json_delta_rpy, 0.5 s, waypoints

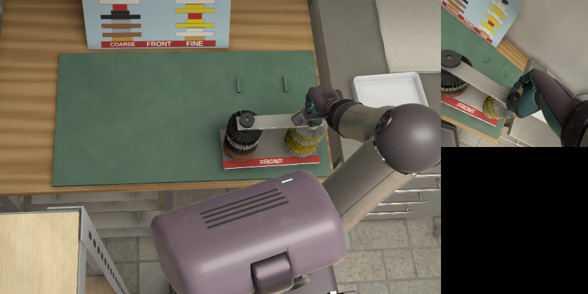R 413 -157 212, 0 2 -100, 100 -4 0, 12, tips 17 27 123, 18 64 125, 7 45 63, -10 43 56, -22 42 51. Base. Camera -134 249 1411, 37 -13 -92, -15 -99 8

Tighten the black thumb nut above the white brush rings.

{"arm": {"position": {"x": -1.3, "y": -4.5, "z": 1.0}, "rotation": {"roll": 0.0, "pitch": 0.2, "yaw": 5.7}, "grip": 0.00, "thumb": {"thumb_x": 2.4, "thumb_y": 23.3, "thumb_z": -6.0}, "index": {"index_x": 2.0, "index_y": -27.1, "index_z": -10.0}, "middle": {"middle_x": 0.0, "middle_y": 0.1, "middle_z": 0.0}, "ring": {"ring_x": -0.1, "ring_y": 0.2, "ring_z": -0.2}, "little": {"little_x": 0.4, "little_y": 0.0, "little_z": -0.1}}, "base": {"forward": 0.4, "left": 0.1, "turn_left": 0.0}}
